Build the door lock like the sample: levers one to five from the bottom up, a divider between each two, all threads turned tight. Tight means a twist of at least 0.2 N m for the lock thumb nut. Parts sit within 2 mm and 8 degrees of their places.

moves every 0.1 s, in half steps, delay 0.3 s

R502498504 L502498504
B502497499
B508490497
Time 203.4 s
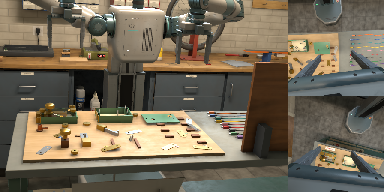C516 R413573683500600500594500535128e347511736 L554578671500600500594500535128e606522738

B517481494
B525471491
B532463488
B537456487
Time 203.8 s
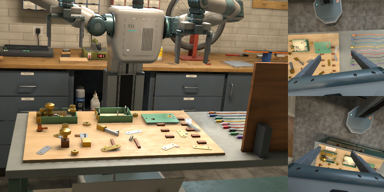C516 R411572681500600500594500534128e344511733 L551577668500600500594500534128e603522732

B541451485
B543449484
B543449484
B542451485
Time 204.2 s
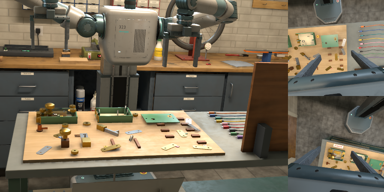C516 R394573662500600500595500530128e329511718 L534578644500600500595500530128e588522708

B538454486
B534460487
B527468490
B520477493
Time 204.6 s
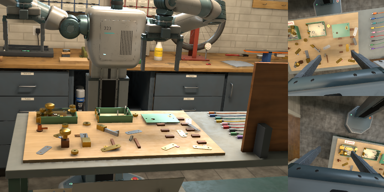C516 R373573643500600500597500526128e311511702 L512578618500600501597500526128e570522680

R505494507 B512486496
hold
L503498505
hold
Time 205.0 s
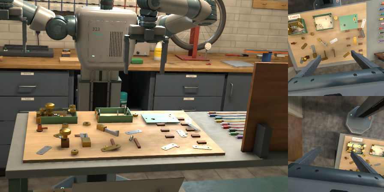C516 R362573634500600500597500524128e302511694 L500578606500600501597500524128e561521667

hold
hold
L498500499
hold
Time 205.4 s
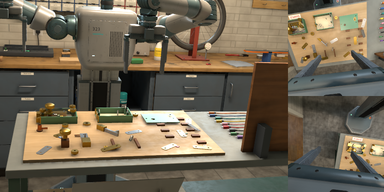C516 R363572634500600500597500524128e302511694 L501578607500600500597500524128e560522666

R502496507500502500500
R501496506498504499500
R496498505500506497500
R492502504500510497500
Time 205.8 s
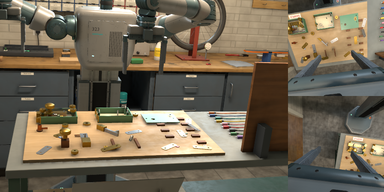C516 R362573634500600500597500524128e302511694 L501578606500600500597500524128e560522666

R487504503499514494500e491514508
R486504504499516494500e489514514
R486506504499518494500
R485508506501522493500
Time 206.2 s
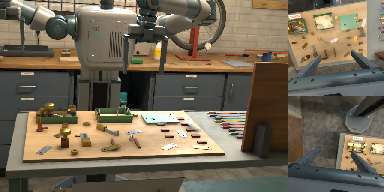C516 R360573634502600500598498518128e301513695 L501578606500600500597500524128e560522666

R485510506500524490500e481536513
R483514505500526490500e480538515
R485516503502528488500e480540515
R485518503502530488500e483544512
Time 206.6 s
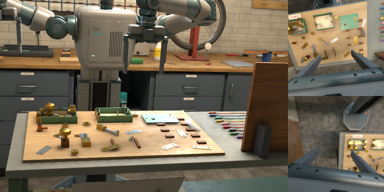C516 R358575634506600500600494508128e298518698 L501578606500600500597500524128e560522666

R489520501503530487500e481550510
R492522501504530485500e483556505
R496526499505532484500e485556503
R501528498505532484500e486564499
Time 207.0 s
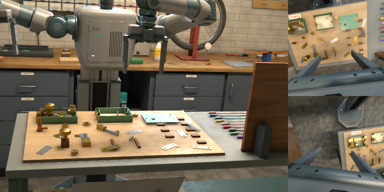C516 R356578634513599499599487492128e294526700 L501578606500600500597500524128e560522666

R505530497508532484500e489566491
R512530494508530484500e491570485
R519532492511530483500e494568482
R526532490511530483500e499570473
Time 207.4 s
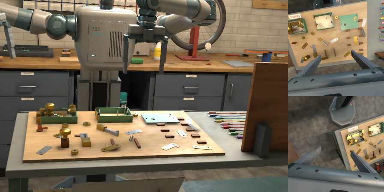C516 R355582633522598499594478474128e292536701 L501578606500600500597500524128e560522666

R533532488513528484500e501576464
R541530484513526484500
R546528481514524486500e510580449
R553524479514524489500e517574441 Le497502497
